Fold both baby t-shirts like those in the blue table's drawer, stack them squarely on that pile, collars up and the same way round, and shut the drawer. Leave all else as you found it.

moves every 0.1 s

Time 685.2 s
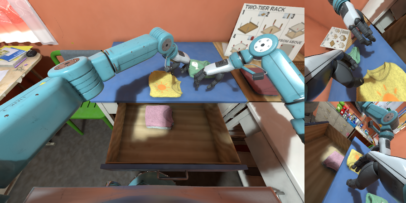C554 R561593341492600501402491518037t515521624i521573626m504573626e610567275 L533592363500598522406507467036t515479624i521427626m504427625e453548303 E500555

hold
L500499500
R500499500
Re502504502 L500499500e497503504
R500499500e503509504 L500499500e495507507
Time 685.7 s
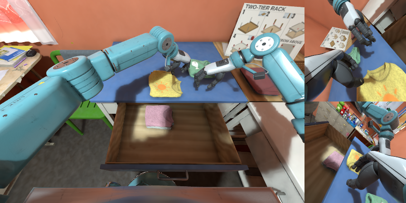C554 R561592340492600502402491518037t515521624i521573626m504573626e611566275 L533590362500598522406507467036t515479624i521427626m504427625e453547303 E500555

Re504512505 Le493510509
Re504512506 Le494510509
Re504513507 Le494510510
Re504514508 Le494511510
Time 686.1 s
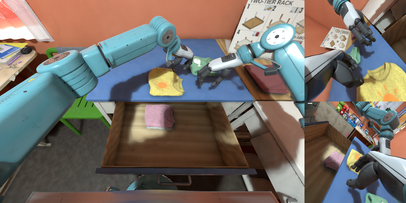C554 R561584336492600502402492518037t515521624i521573626m504573626e612564273 L533582359500598522406507467036t515479624i521427626m504427625e450543303 E500555

Re504514508 L500500500e495511510
R500500500e503513507 Le496510509
Re502510506 L500500500e497509507
R500501500e502508505 L500501500e498507505
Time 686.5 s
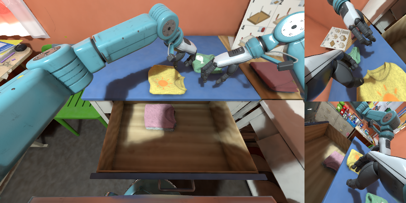C554 R561576332492600502402492518037t515521624i521573626m504573626e614562272 L533575355500598522406507467036t515479624i521427626m504427625e449540303 E500555

Re501506503 Le499505504
hold
hold
hold
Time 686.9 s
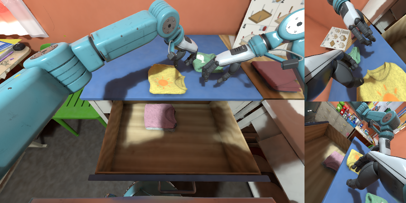C554 R561575332492600502402491518037t515521624i521573626m504573626e614562272 L533574354500598522406507467036t515479624i521427626m504427625e448540303 E500555

hold
hold
R497502500 L500502501
R485509501500498500500 L501510504499499502500e507498500
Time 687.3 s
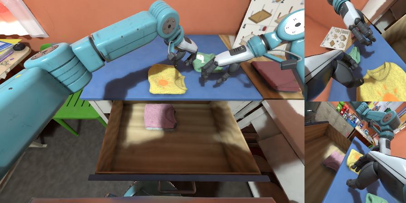C554 R560576332492600502402491518037t515521624i521573626m504573626e614562273 L533574354499598522406507467036t515479624i521427626m504427625e448540303 E500555

R470518503500496500500 L503519508497498504500e514495498
R462522504500495501500 L503524511496498505500e520495497
R461523504500495501500 L503524512497498504500e523497497
R462523503500496501500 L503524512497498504500
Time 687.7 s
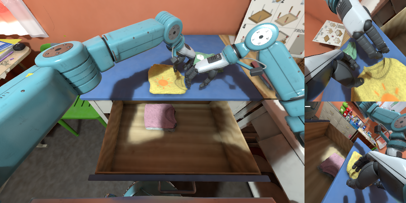C554 R544584333491600501401491511037t515521624i521573626m504573626e607567277 L534584359493598517407499464036t515479624i521427626m504427625e456538302 E500555

R464522503500496500500 L503523511497498504500
R477519502 L502521507
R491516501 L501517502500499501500
R500515500 L500515500
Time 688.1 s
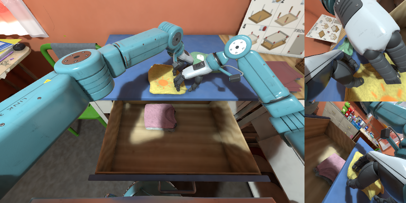C554 R536592334491600500401491508037t515521624i521573626m504573626e601571279 L535592361489598514407495463036t515479624i521427626m504427625e464541299 E500555

R500514500t500501500i500499500m500499500 L500514500t500499500i500501500
R499510500t501505499i500496499m500498499 L498510500t500495499i500503499m500502499
R498506500t500502500i500497500m500498500 L497504499t500497500i500503500m500502500
R498506500t500504499i500497499m500499500 L496504499t501493499i500505499m500502500
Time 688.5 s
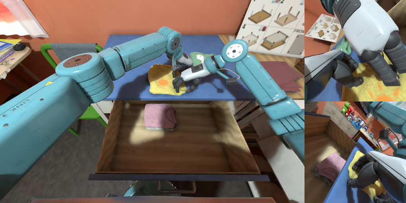C554 R536594334490599501401490508031t515524624i521570625m504571624e600572279 L534594361490598515407496463034t515477624i521427626m505429625e463543300 E500555

R498505500t501511498i500493499m500497500 L496504499t502484496i500513497m500505499
R497505500t502522494i499487496m500494499 L495504499t503472491i500521494m500509497
R497505501t503530489i499480494m500491498 L495504499t503471489i500521494m500510497
R498505501t502524490i499483494m500491498 L497502499i500514496m500509498
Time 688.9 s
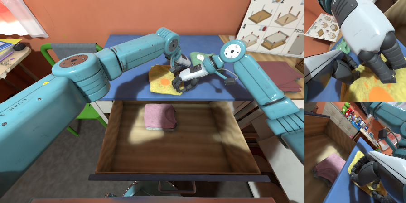C554 R534594334490599501401490508003t517543619i520557622m504565622e600572279 L533595360489598514407496463002t517457619i521442622m505437623e460544300 E500555

R498504500t501515494i500489497m500493499 L497501499t501491497i500508498m500504499
R498504500t501512495m500495500 L496501499t500494498i499508498m500502500
R497504500t501511496m500496501 L496502499t500493498i499509498m500503500
R497504500t501509497i500492498m500496501 L496502499t500492498
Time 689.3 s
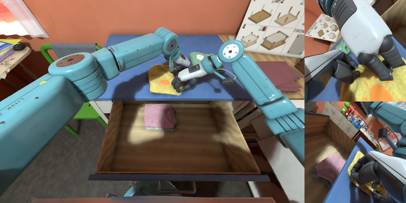C554 R533595334490600501401490508000t516547619i521554622m504558621e599573280 L532595360490598515407496463001t516457620i520441624m504440623e458544301 E500555

R498504500t501504499i500496499m500498501 L496502499t500494499m500503500
R498504500t500500501i500498500m500500502 Lt500497500i500507499
Rt500497502i499500501m500501502 Lt500501500i500505499m500501500
Rt500496502i499501501m500502502 L498503501t499502501i500504499
Rt501505499i499495499m500499501 Lt500494498i500509497m500503499
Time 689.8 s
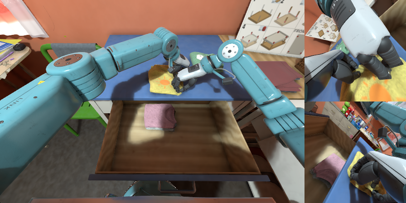C554 R532594334490600501401490508000t516543621i521554624m504556622e598572280 L531595359490598515407496463002t516458622i521442624m504441624e457544301 E500555

Rt502516493i499488495m500496499 Lt502482493i500516494m500507498
Rt503522489i499484492m500494498 Lt503476488i499520491m500509496
Rt503522488i500484492m500494498
R500505501 Lt503476487i499521491m500509496
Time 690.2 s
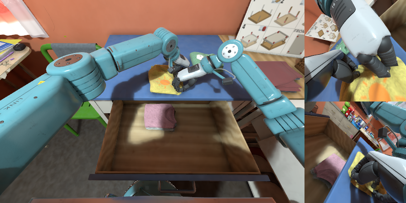C554 R532594334491600501401491508000t514546620i517553623m504553622e598573280 L531595359490598515407496463000t515457621i517442624m504443623e457544302 E500555

Rt505522489m501496499 L498502502500500501500
Ri503483492m501495499
R500505502500500500500 Lt502475487i492518492m501509497
R499501502t505523488i502482492m500495498 L498498500500500500500t503476488i491514493
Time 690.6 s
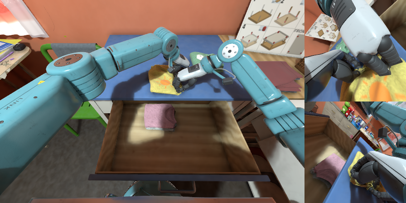C554 R533594334491600501401490508000t515547620i521553623m505552622e598572280 L531595359489598515407495463000t516455621i529448623m503445623e457544301 E500555

R497492501499500498500m500495498 L496490500500500498500i491514493
R495484501499500497500 L495482501501501497500t504476488i493517492m501510496
R495479500500500497500i500481491 L495479501501501497500t506482492i498516493m501509496e487489503
R497483499500500498500i501480491 L497483500501501498500t507489496i501512495m501507496
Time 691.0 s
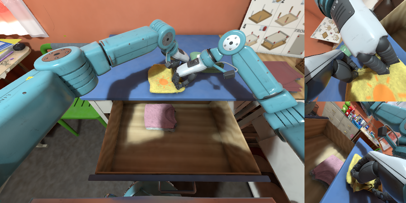C554 R531588334494600500401494508000t514549620i520554624m504551622e597570283 L529588359493598516407499464000t510454621i519445625m503443626e452541302 E500555

R499491500t505521489i500480490m500495498 Lt507493498i502510497m501506497
Ri499480490 L500498499500500499500t506492498
Rt501494505i501497501m500500503
Rm500500503 L500500500
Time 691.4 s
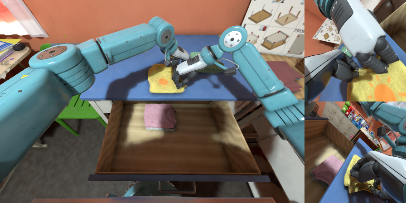C554 R531586334495600500400495508000t515546623i521555626m504551625e597568284 L529586359494598516407500464000t511455622i522445625m504443626e451540303 E500555

Rt501495502m500502501
Rt502512495i499487495m501495498
Rt502516493i499487494m501494497 Lm501507497
Rt501508498i499492497m500496499 Lt505491497
Rt501501500i500497499m500499500
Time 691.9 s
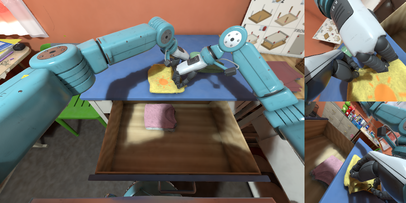C554 R531586334494600500400494508000t514545624i521553626m504550625e597568284 L529586359494598516407500464000t511455622i522445625m504443626e451540303 E500555

R502501501500499501500t501499500i500499499m500501500
R506501502500499502500t500497500i500500499m500502500 Li498510496
R509501503500499504500t500492500i500504500m500506500
R510502503501499504500t500489501i500508501m500509501
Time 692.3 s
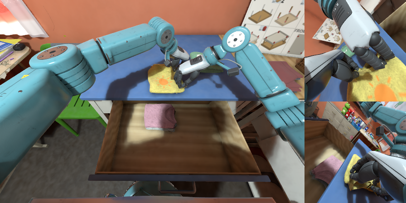C554 R533587335491600500401491507000t514540624i522555626m504554625e598569283 L529586359494598516407500464000t511455622i521445625m504443626e451540303 E500555

R509502503501499504500t500493500i500505500m500506500
R509502503500499504500t500494500i500505500m500505500
R509501503500499504500t500496500i500504500m500504500
R509502502500499504500t501491501i499508500m500509500
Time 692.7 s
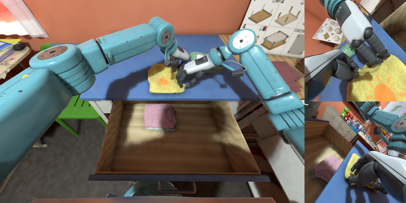C554 R537587336485599501401485505015t514532624i522562626m504562625e600570281 L529586359494598516407500464000t511455622i521445625m504443626e451540303 E500555

R507506502500499503500t501487501i499512500m500513500
R504512501t501488500i500511500m500512500
R501516500m500507500
R500517500t500501500i500500499m500499500
